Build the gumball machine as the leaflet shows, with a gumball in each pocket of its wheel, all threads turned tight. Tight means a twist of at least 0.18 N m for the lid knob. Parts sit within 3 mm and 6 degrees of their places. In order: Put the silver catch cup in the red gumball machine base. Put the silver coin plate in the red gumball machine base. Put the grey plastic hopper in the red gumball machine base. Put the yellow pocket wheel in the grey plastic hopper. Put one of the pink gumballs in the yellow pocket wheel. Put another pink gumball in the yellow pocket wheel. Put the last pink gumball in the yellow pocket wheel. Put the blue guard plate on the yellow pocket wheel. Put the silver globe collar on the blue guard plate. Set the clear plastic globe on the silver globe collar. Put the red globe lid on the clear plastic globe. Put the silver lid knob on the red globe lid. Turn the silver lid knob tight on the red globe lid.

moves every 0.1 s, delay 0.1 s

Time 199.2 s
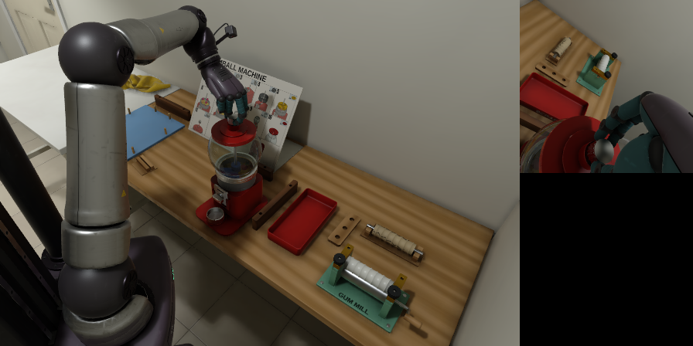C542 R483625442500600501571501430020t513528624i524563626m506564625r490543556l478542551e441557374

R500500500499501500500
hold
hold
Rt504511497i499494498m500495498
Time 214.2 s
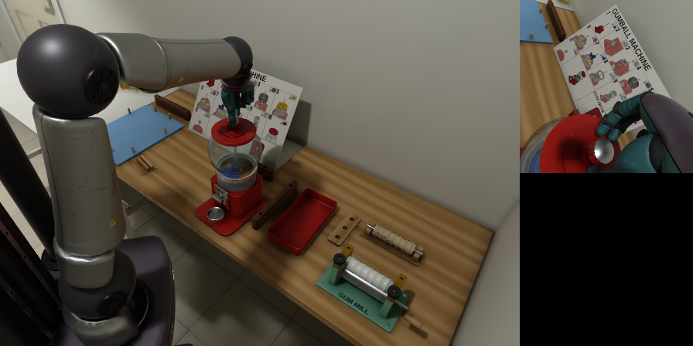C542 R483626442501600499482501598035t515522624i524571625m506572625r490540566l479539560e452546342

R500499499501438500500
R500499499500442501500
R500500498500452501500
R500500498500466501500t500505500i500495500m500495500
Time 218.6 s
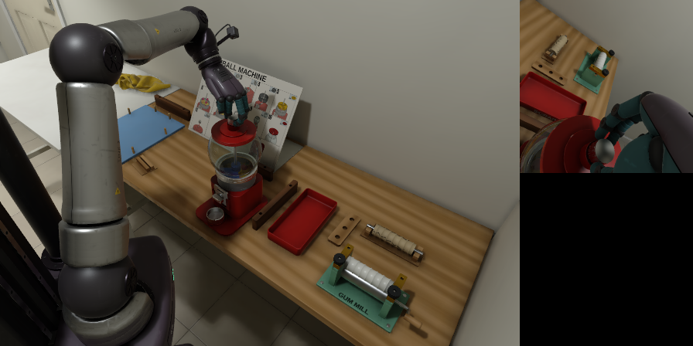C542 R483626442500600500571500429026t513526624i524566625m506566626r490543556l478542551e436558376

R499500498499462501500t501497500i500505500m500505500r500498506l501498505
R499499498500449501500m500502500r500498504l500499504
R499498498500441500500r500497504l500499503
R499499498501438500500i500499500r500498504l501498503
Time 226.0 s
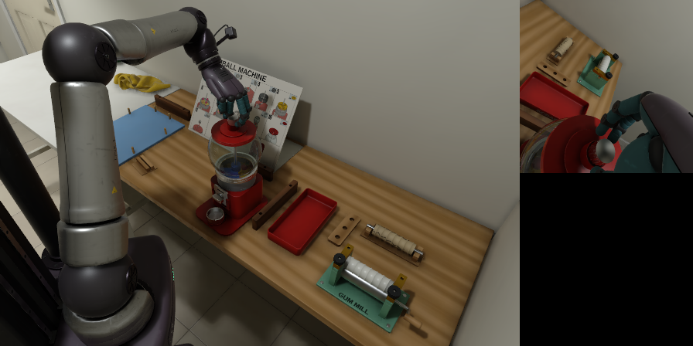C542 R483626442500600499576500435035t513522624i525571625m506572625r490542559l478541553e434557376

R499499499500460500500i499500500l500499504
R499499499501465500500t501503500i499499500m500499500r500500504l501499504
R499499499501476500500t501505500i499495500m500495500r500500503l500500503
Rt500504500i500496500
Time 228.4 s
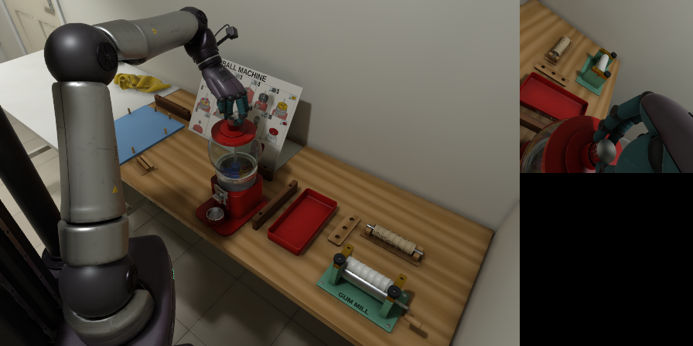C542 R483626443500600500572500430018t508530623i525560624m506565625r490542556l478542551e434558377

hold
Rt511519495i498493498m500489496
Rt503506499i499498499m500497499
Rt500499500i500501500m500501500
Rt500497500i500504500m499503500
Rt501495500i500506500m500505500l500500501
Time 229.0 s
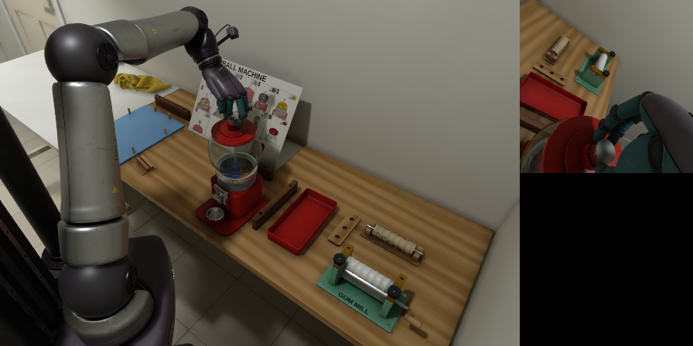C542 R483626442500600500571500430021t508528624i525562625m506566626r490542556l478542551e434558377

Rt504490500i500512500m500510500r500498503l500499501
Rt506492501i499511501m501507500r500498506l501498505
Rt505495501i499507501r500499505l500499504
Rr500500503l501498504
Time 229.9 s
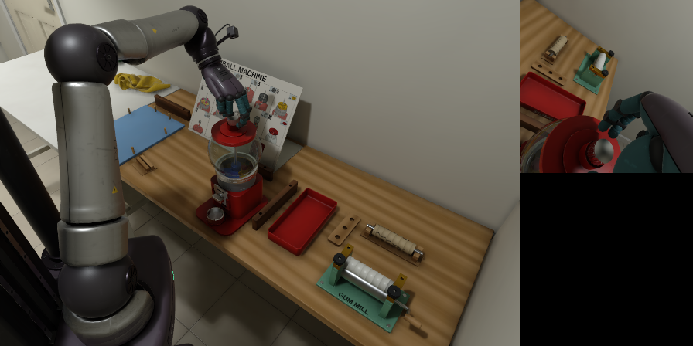C542 R483624442500600500571500429054t515513625i524581626m507582626r490540564l479539558e434558377

R496477491500493500500m500502500l500500501
R493480487500488500500t500499500
R491482484500485500500
R490484482500484500500
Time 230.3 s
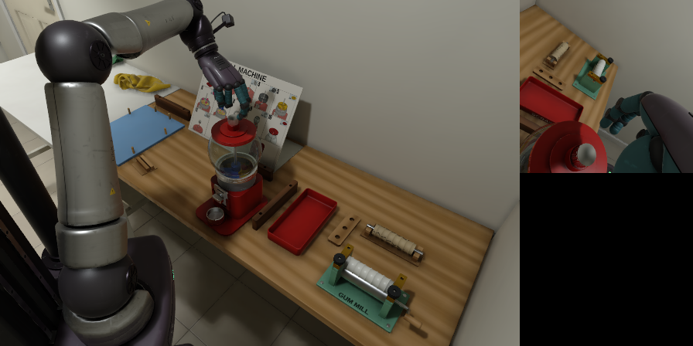C542 R482617440500600500575500434059t515510624i523584626m507584626r490540566l478539559e433555372

R490485481500483500500
R490485481500482500500
R490485481500482500500
R490485482500483500500
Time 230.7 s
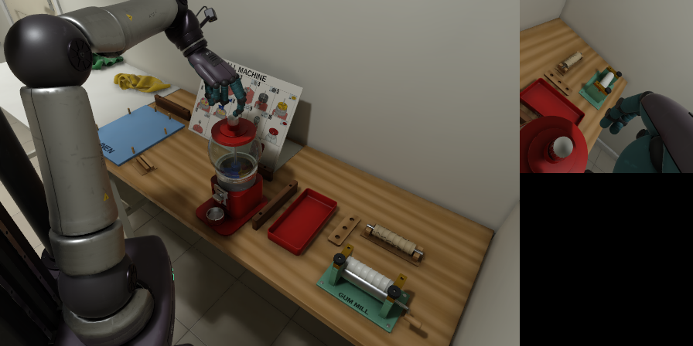C542 R478611433500600500589500454060t515509624i523584626m507584626r490540566l478539559e432548356

R491486483500484500500
R493489485500487500500
R494492488500490500500
R497495493
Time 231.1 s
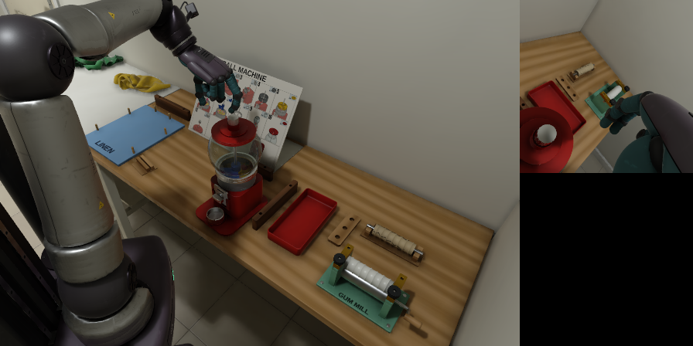C542 R475607428500600500595500469060t515509624i523584626m507584626r490540566l478539559e432545347

hold
hold
hold
hold
R499499498
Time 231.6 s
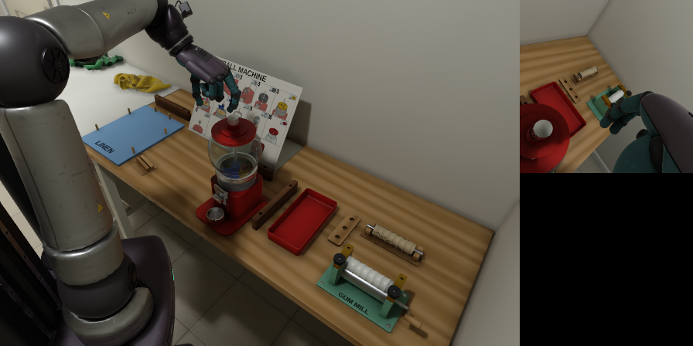C542 R475606427500600500597500474060t515509624i523584626m507584626r490540566l478539559e433545344

hold
hold
hold
hold
hold
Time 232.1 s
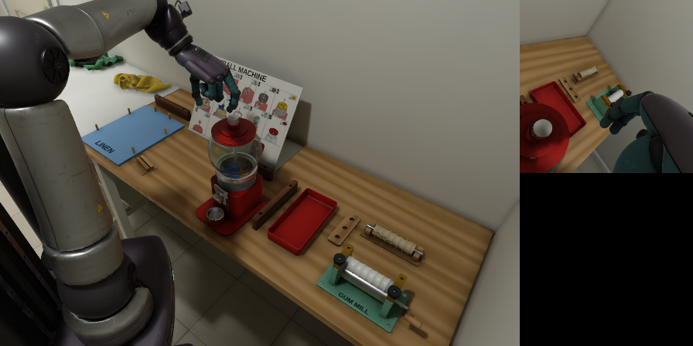C542 R475606427500600500597500474060t515509624i523584626m507584626r490540566l478539559e433545344

hold
hold
hold
hold
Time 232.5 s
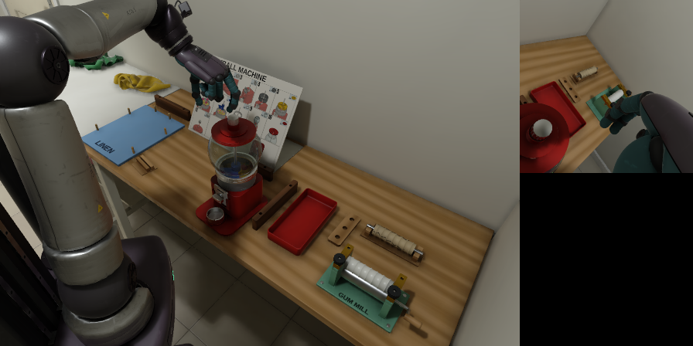C542 R475606427500600500597500474060t515509624i523584626m507584626r490540566l478539559e433545344

done
